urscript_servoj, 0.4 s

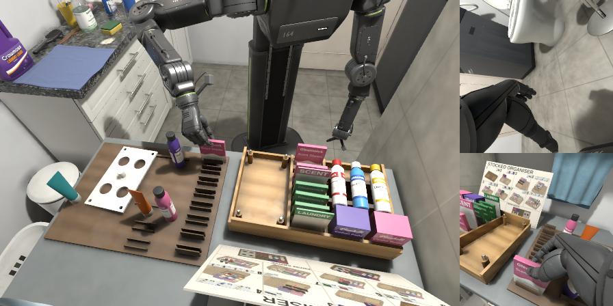R joints 114 121 -130 133 60 -38 55, 364 -376 885, 21 46 -87, 92 -40 1, 2, tips 13 29 105, 13 49 106, 5 37 62, -8 34 55, -17 33 50. L joints 13 14 -106 22 64 -55 136, 83 318 392, -47 -15 -87, 25 -97 3, 81, tips 13 10 103, 18 -89 104, 3 -90 105, -11 -90 102, -24 -88 86. Torso joints 682. Base. Camera 853 -417 1428, -62 12 -78, 24 97 -4
servoj([1.9848, 2.1148, -2.2638, 2.3173, 1.0398, -0.6715, 0.9639]) # right
rq_move(250) # right
set_thumb([0.013, 0.029, 0.105]) # right
set_index([0.013, 0.049, 0.106]) # right
set_middle([0.005, 0.037, 0.062]) # right
set_ring([-0.008, 0.034, 0.055]) # right
set_little([-0.017, 0.033, 0.050]) # right
servoj([0.2332, 0.2406, -1.8518, 0.3780, 1.1209, -0.9530, 2.3735]) # left
rq_move(0) # left
set_thumb([0.013, 0.010, 0.103]) # left
set_index([0.018, -0.089, 0.104]) # left
set_middle([0.003, -0.090, 0.105]) # left
set_ring([-0.011, -0.090, 0.102]) # left
set_little([-0.024, -0.088, 0.086]) # left
set_torso([0.682])
set_base([0.000, 0.000, 0.0000])

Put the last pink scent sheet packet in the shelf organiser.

servoj([1.9787, 2.1181, -2.2359, 2.3270, 1.0599, -0.6883, 0.9581]) # right
rq_move(255) # right
set_thumb([0.013, 0.033, 0.103]) # right
set_index([0.014, 0.045, 0.104]) # right
set_middle([0.005, 0.037, 0.061]) # right
set_ring([-0.008, 0.034, 0.054]) # right
set_little([-0.017, 0.033, 0.048]) # right
servoj([0.2334, 0.2421, -1.8526, 0.3810, 1.1197, -0.9525, 2.3763]) # left
set_base([0.000, 0.000, -0.0002])
